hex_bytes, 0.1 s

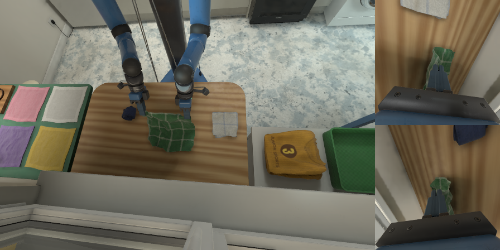R -313 741 325, -6 83 -56, 9 56 82, 2. L -92 751 300, -5 91 -40, -3 -41 -91, 2. Base. Camera 1028, -11 94 32, 99 12 0

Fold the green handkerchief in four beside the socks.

8038A781C7F08107F6F3480477483D86080780CF76800800800
